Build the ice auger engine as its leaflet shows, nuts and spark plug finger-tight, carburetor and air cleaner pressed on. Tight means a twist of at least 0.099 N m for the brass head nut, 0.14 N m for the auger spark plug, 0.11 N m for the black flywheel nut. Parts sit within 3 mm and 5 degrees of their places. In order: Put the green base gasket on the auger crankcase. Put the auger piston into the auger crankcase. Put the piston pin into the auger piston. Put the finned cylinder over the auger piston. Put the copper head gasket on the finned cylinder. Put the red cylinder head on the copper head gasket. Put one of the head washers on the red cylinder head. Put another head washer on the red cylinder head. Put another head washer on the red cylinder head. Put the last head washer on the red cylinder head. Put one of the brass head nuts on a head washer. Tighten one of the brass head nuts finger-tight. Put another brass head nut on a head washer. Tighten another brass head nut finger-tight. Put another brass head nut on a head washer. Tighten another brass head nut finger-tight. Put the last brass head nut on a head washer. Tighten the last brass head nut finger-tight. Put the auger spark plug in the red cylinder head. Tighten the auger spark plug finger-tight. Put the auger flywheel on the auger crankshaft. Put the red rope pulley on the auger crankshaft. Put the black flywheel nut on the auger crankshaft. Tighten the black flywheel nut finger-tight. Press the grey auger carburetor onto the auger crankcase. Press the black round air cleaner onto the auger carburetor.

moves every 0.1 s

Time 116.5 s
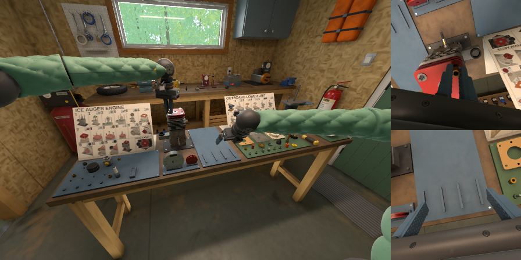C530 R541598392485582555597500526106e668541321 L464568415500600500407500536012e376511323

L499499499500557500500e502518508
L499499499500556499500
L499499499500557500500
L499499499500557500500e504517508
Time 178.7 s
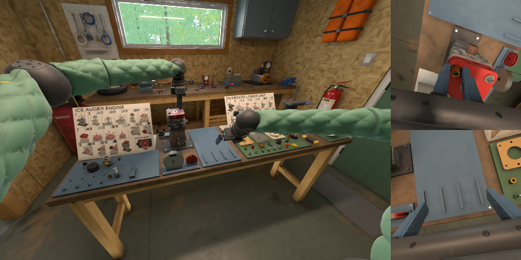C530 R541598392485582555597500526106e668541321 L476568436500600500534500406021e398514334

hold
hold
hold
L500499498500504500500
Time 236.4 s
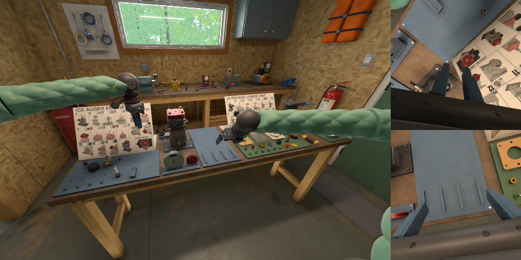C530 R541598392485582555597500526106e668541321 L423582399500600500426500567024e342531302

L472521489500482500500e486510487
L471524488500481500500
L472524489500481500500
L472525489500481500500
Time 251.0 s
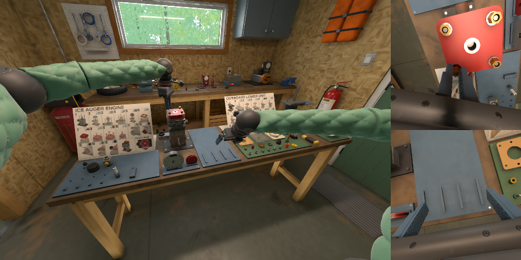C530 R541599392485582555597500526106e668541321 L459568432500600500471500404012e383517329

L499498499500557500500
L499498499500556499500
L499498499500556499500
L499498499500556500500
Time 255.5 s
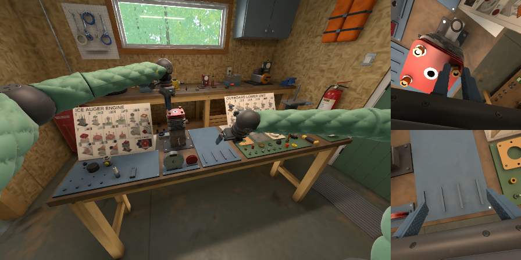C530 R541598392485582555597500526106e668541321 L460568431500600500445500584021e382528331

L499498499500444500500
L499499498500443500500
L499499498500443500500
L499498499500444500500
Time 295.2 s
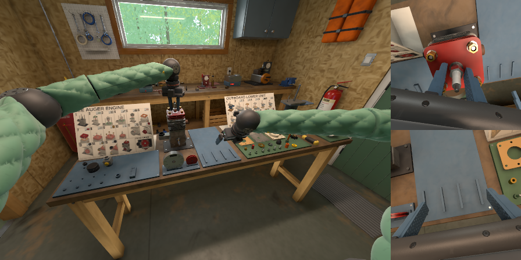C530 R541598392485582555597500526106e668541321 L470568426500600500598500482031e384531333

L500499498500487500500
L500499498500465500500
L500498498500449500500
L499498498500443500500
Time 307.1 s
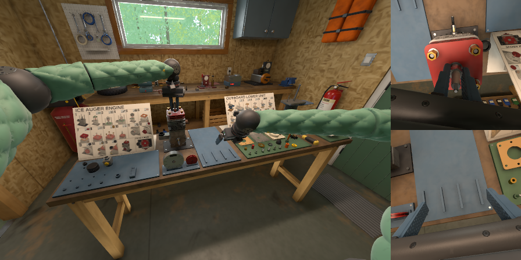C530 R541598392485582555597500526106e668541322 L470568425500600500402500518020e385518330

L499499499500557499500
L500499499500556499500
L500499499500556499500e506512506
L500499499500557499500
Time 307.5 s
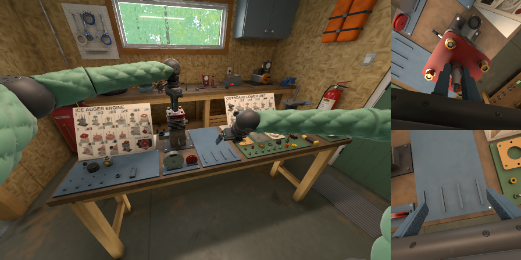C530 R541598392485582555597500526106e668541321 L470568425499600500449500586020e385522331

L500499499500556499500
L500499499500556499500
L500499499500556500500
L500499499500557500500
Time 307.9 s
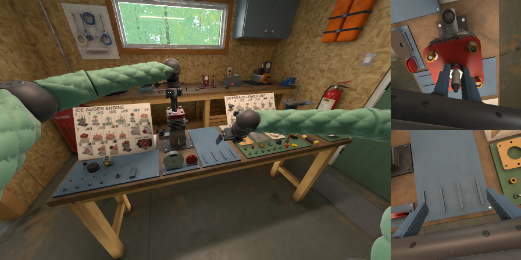C530 R541598392485582555597500526106e668541321 L470568426499600500528500596020e384526332

L500499498500557500500
L500499498500557500500
L500499498499556500500e507509505
L500499498500557500500
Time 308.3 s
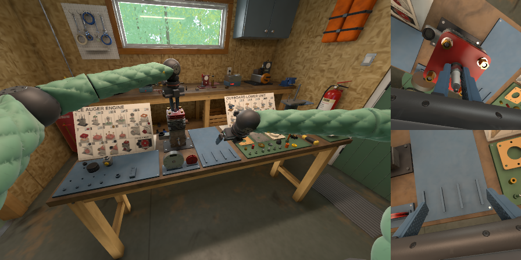C530 R541598392485582555597500526106e668541321 L470568426500600500586500552020e384529333

L500499498500550500500
L499499498499539500500
L499499498500526500500
L499499498500512500500
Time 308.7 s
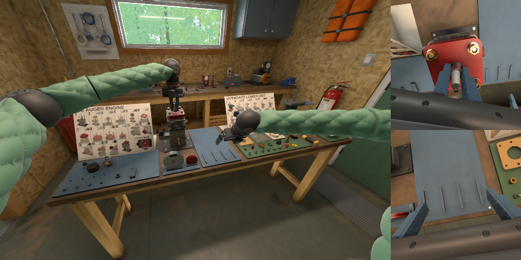C530 R541599392485582555597500526106e668541321 L470568426500600501599500485020e384532333

hold
hold
L499499498500499500511
hold
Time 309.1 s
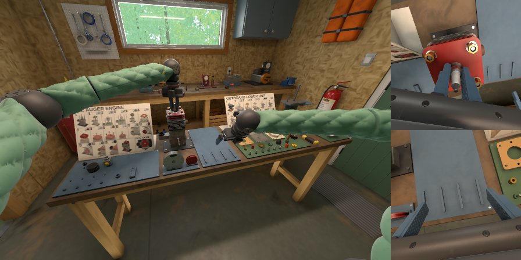C530 R541599392485582555597500526106e668541321 L470568426500600501598500482026e384532333

hold
hold
L500498499500496500500
L500498499500477500500
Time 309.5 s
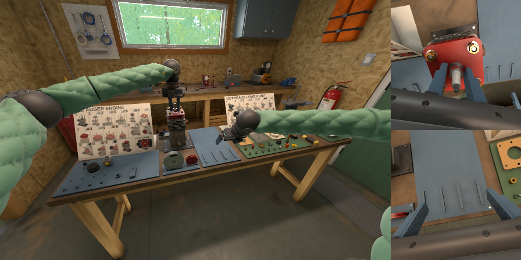C530 R541599392485582555597500526106e668541321 L470569426500600500599500489031e384532333

L500498498500456500500
L499498498500446500500e507495502
L499498499500443500500
L499498499500443500500
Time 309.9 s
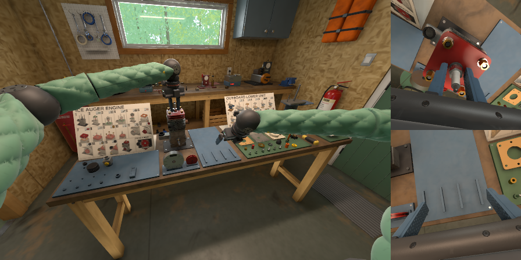C530 R541598392485582555597500526106e668541321 L470568426499600500584500554031e384529333

L499498498500444500500
L499498498500444500500
L499498499500444500500
L500499499500443500500e508495502
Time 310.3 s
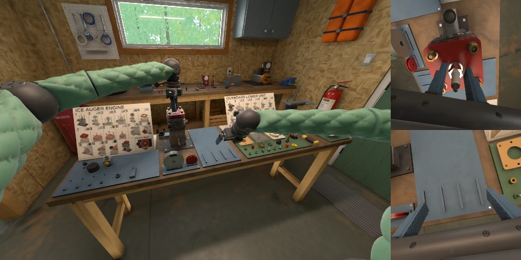C530 R541598392485582555597500526106e668541321 L470568426499600499506501600031e385526332

L500499498500443500500
L499498498501443500500
L499498499501443500500
L499498499500443500500
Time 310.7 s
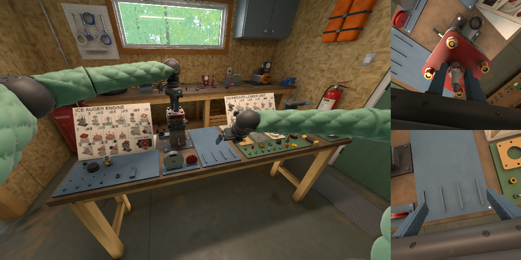C530 R541598392485582555597500526106e668541321 L470568426500600500430500571031e385522331

L500498498500444500500e508494502
L499498498500443500500
L499498499500443500500
L499499499500445500500
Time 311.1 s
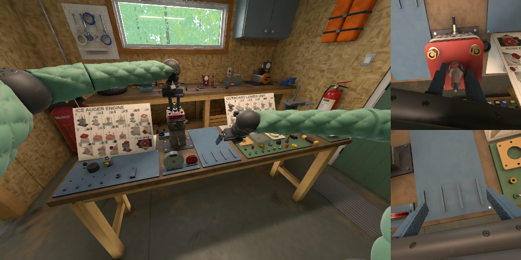C530 R541599392485582555597500526106e668541321 L470569426500600499400500496031e385518330

L500498498500445500500
L500498498501443500500e509491501
L499498499500443500500
L499498499500444500500
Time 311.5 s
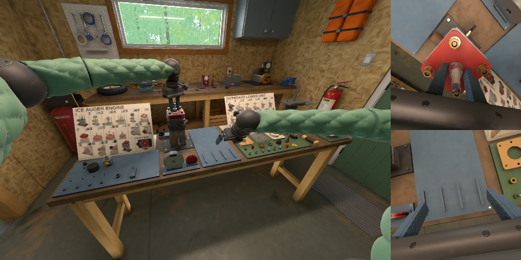C530 R541598392485582555597500526106e668541321 L470568426500600500436500423031e386513329

L500498499500444500500
L499499498500443500500
L499498498500445500500e512489501
L499498498500456500500
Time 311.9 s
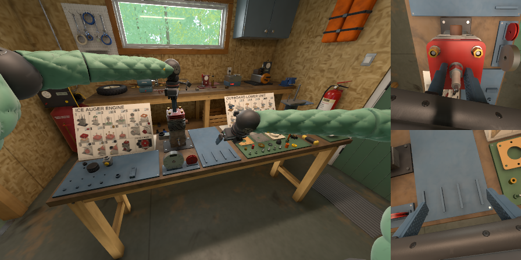C530 R541598392485582555597500526106e668541321 L470568425500600500512500401031e388507327

L500498499500467500500
L499498499500482500500
L499499499500494500500
hold
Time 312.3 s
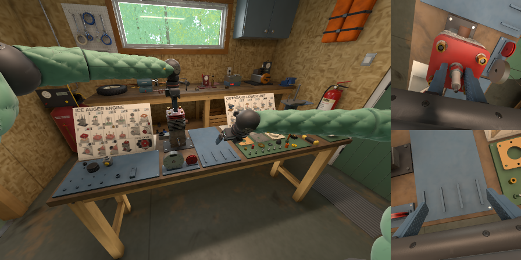C530 R541598392485582555597500526106e668541321 L470569426500600500534500406031e389505327

L499498498500500500479
hold
hold
hold
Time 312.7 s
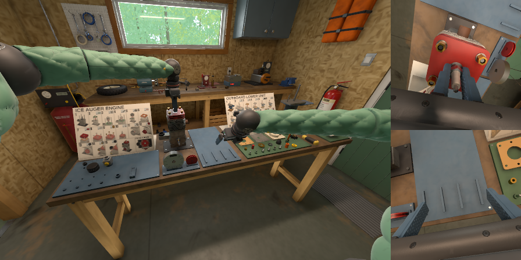C530 R541598392485582555597500526106e668541321 L470568425500600500534500406020e389505327

L499498499500504500500
L499498499500524500500
L499498499500544500500
L499498499500555499500
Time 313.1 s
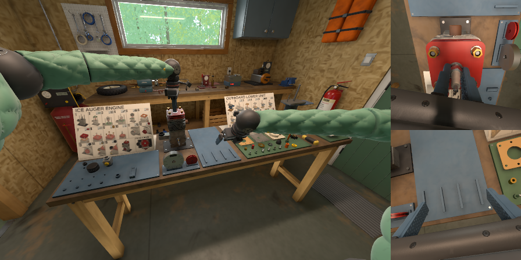C530 R541598392485582555597500526106e668541321 L470568425500600500492500400020e388507328

L499498499500557499500
L499498499500557500500
L499498499500557500500
L499498499500557499500
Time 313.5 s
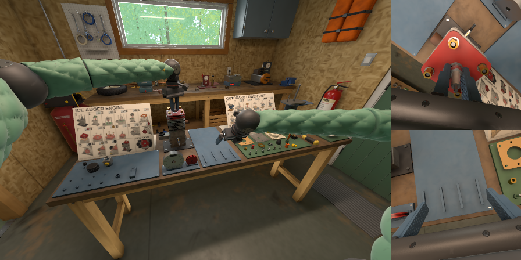C530 R541598392485582555597500526106e668541321 L470569425500600500420500440020e386514329

L499498499500556499500e505516508
L499498499500556500500
L499498499500557500500
L499498499500556499500
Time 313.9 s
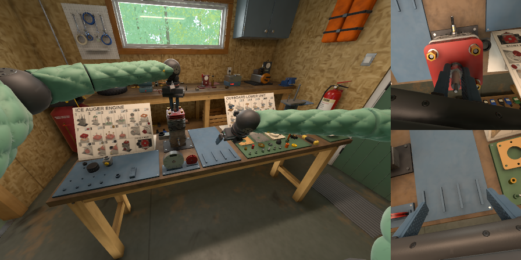C530 R541598392485582555597500526106e668541321 L470568425500600500400500509020e385518330

L499498499500555499500
L499498499500557500500
L500498499500556500500e507511506
L500498499500556500500
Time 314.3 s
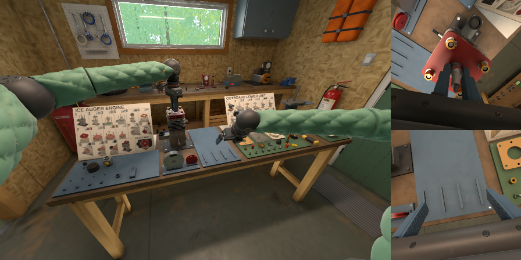C530 R541598392485582555597500526106e668541321 L470568425500600500448500585020e385523331

L500498499500557500500
L499498499500557500500
L499498499500556500500
L499498499500558500500
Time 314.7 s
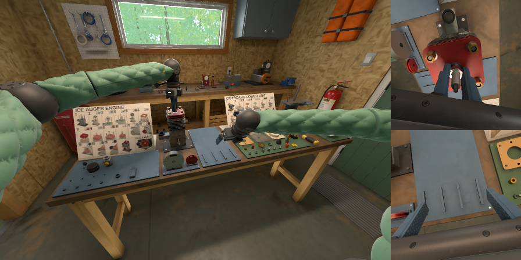C530 R541598392485582555597500526106e668541321 L470568425500600500529500596020e384527332

L500498499500556500500
L500498499500556500500e507508505
L500498498500556500500
L499498498500557500500
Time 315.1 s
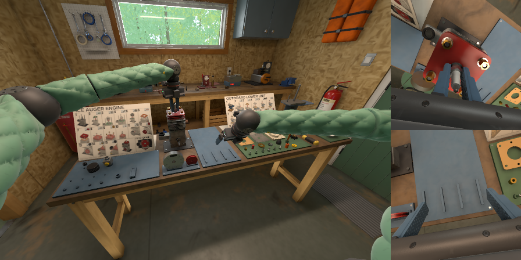C530 R541599392485582555597500526106e668541321 L470569425500600500585500552020e384529333

L499498498500556500500
L499498498500550500500
L499498498500541500500
L499498498500526500500
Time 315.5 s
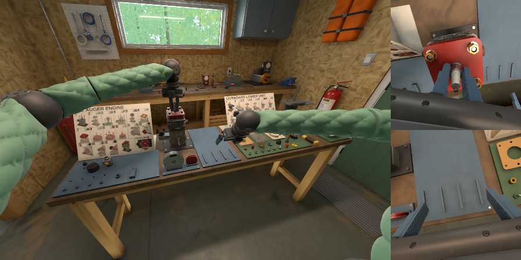C530 R541599392485582555597500526106e668541321 L470569425500600500598500481022e384532333

hold
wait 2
L499498499500502500510
L499498499500502500509
hold
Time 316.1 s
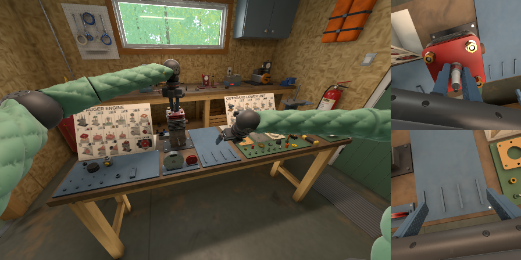C530 R541599392485582555597500526106e668541321 L470569425500600500597500477024e384532333

hold
hold
L500499498
R495498497 L500493498
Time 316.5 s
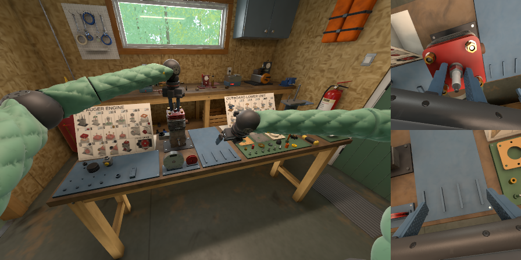C530 R541599392485582555597500526106e668541321 L470569425500600500597500476031e384532333

R486497494 L500483498
R473495491 L498470498
R461494487e470485535 L497460498
R453493484e463479540 L491458496
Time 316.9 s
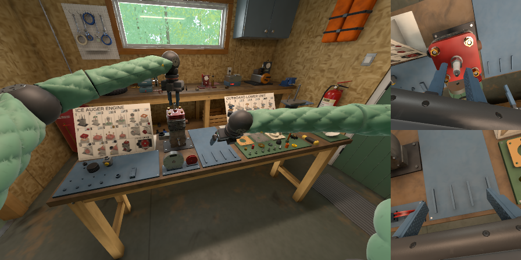C530 R531598389485582555597500526106e660537330 L469558425500600500597500476031e385527333

R449493482e456480543 L483462492501499500500
R447493482e452482543 L471475488501498500500
R447494482e450484540 L459492483501497500500e470498485
R449493483e450485537 L453507480502496500500e462507481
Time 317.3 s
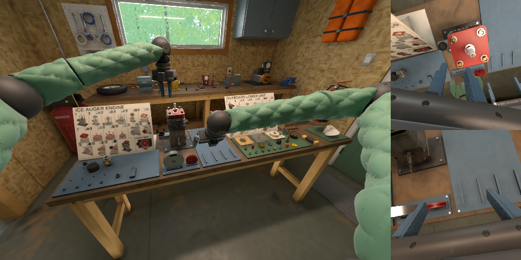C530 R509595381485582555597500526106e641528347 L459548421500600501598501478031e377522327

R449493483e448486535 L450515479502496500500
R454494484e451490530 L452521480501496500500
R460495486e456492525 L453524480501496500500
R470495489e466493517 L456526480501497500500
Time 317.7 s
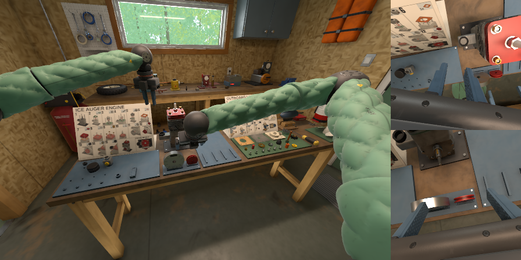C530 R491593375485582555597500526106e620522360 L439557413500600504599501484031e359527316

R479496492 L456527481501497500500
R488497494 L456528481501497500500
R495498497 L456527481501497500500
L456530481502497500500
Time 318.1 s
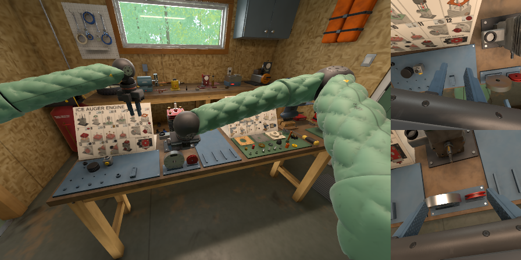C530 R485592373486582555597500526106e614519363 L422567406499600506599501488031e343535303

L457530482502497500500
L457530482501496500500e474520472
L458529483501496500500e478517474
L457530483501497500500e478518472
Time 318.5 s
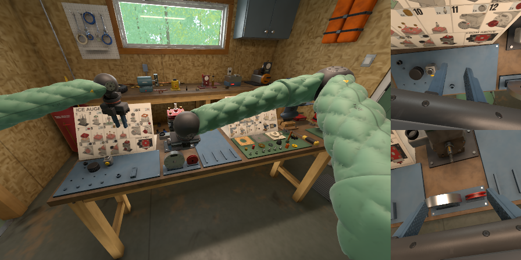C530 R485593373485582555597500526106e614519363 L402582398499600508600501494031e331543290

L457532482501497500500e479520471
L458530482502497500500e481518471
L459530482502497500500e482517470
L458529482501497500500
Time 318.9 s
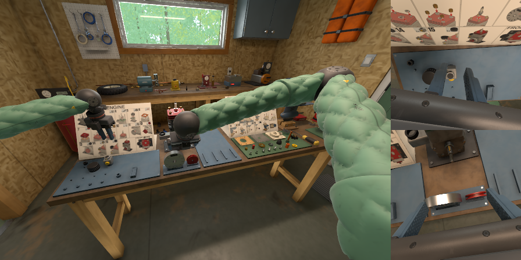C530 R485592373485582555597500526106e614519363 L383596390499599511600501498031e321550275

L458529482501497500500
L459529482501497500500
L459528483502496500500
L460525484502497500500
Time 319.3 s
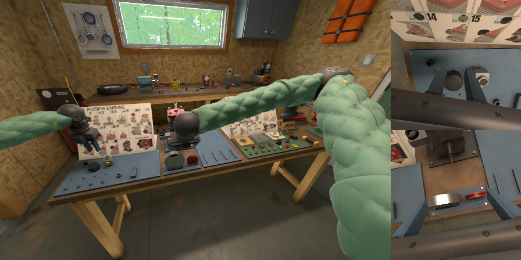C530 R485593373485582555597500526106e614520363 L365610383499599512600501503031e315556260

L465521485501497500500
L473515489501498500500
R501499500500500501500 L482511492
L491505495500499500500e499501497
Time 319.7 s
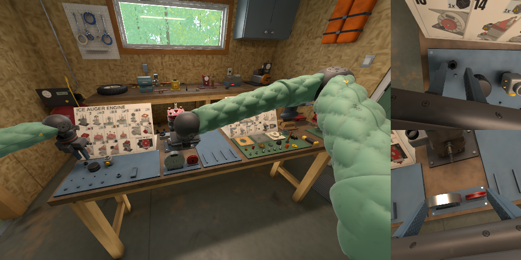C530 R485593374485582555597500526106e615520363 L353618378499599514600500506031e312559251

R502499499 L497500497
hold
hold
hold
hold
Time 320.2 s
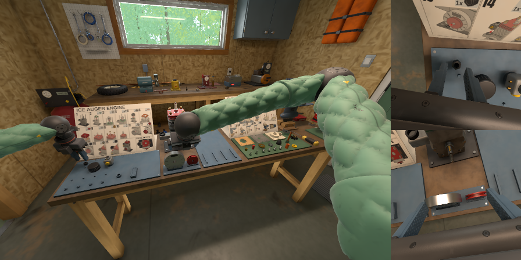C530 R485593373485582555597500526106e615520363 L351619378499599514600500507031e311559250

L501498500
R502499500 L503498501
hold
hold
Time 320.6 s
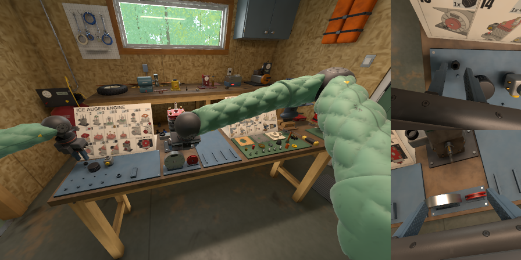C530 R485593374485582555597500526106e615520363 L352619378499599514600500507031e312559251

hold
R494504500
R485511500
R477522501
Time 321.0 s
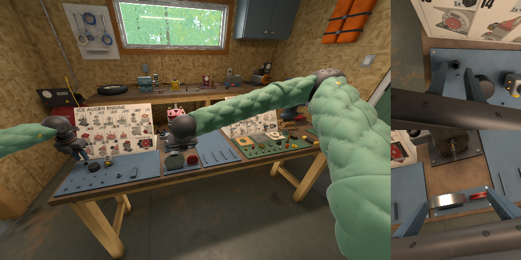C530 R481597374485582555597500526106e611521365 L352619378499599514600500507031e311559251

R473531501
R480535501
R490535500e480522512
R498527499e488517507
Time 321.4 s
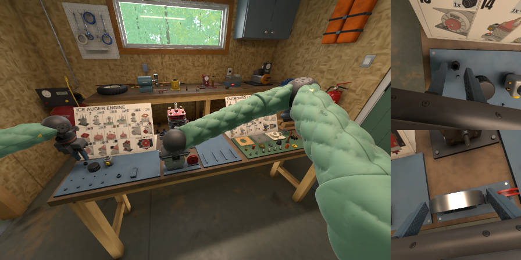C530 R474612374485582555597500526106e600529371 L352619378499599514600500507031e312559251

R500518498
R500511498
R501506499
hold
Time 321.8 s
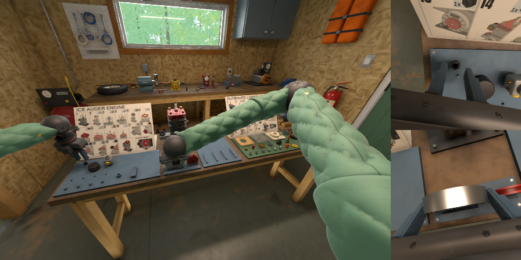C530 R473616374485582555597500526106e598532373 L352618378499599514600500507031e312559251

hold
R501499499500500500484
hold
hold
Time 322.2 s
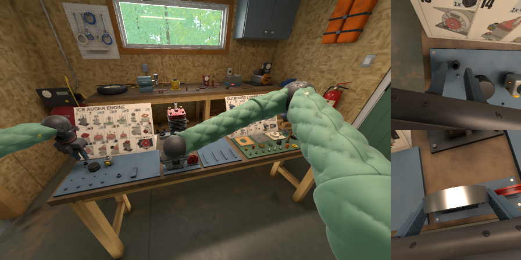C530 R473616374485582555597500526102e598532373 L352618378499599514600500507031e312559251

hold
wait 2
R501490500
R502481502
R503477509
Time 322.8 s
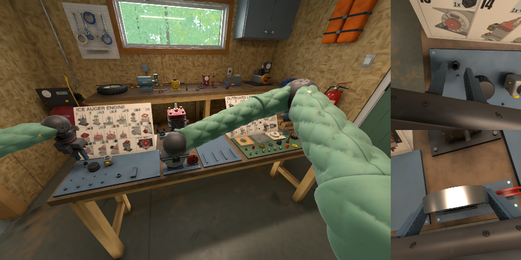C530 R474612375485582555597500526102e599530372 L352618378499599514600500507031e312559250

R505480519
R509489530
R512498539501500500500e514505496
R511506538e510508498
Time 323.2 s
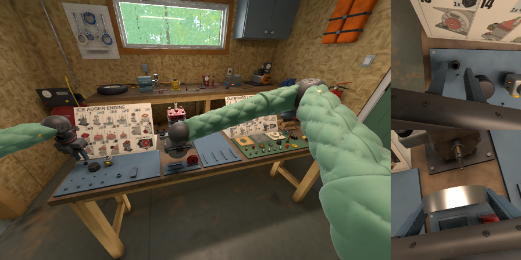C530 R477610389485582555597500526102e605529370 L352619378499599514600500507031e312559251

R509508532e506508499
R506507521
R505504513
R503501505
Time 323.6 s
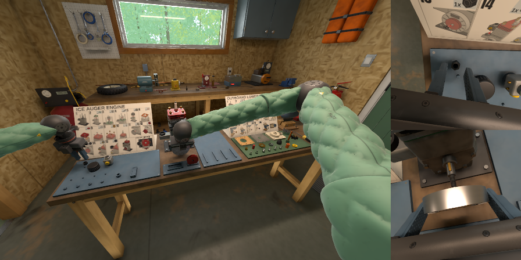C530 R479613398485582555597500526102e608531369 L352618378499599514600500507031e312559250

hold
hold
R500497504
R499497509
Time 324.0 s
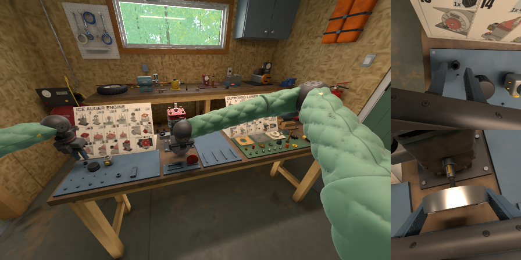C530 R479613399485582556597500526102e608531369 L352618378499599514600500507031e312559250

R498498511
R498498510
R498497511
R498497512
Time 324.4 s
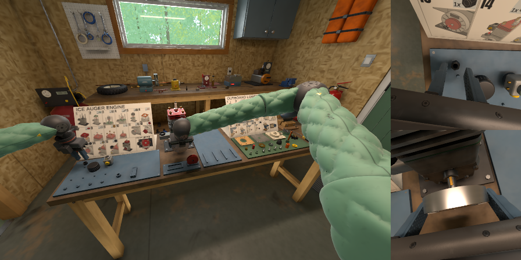C530 R477613404485582555597500526102e607532369 L352618378499599514600500507031e312559250

R498497510
R498497509
R499497508
R499496509
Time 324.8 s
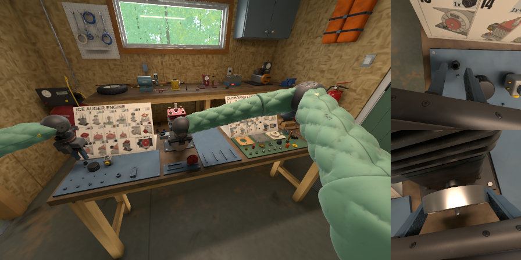C530 R476613409485582555597500526102e606532370 L352618378499599514600500507031e312559250

R499496508
R499496507
R500496504
R501496501501501501500
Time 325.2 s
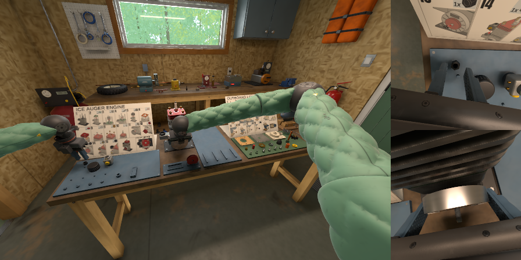C530 R475613411485582555597500526102e605533370 L352618378499599514600500507031e312559250

hold
hold
R501498500500500500510
R501498500500500500507e495498502
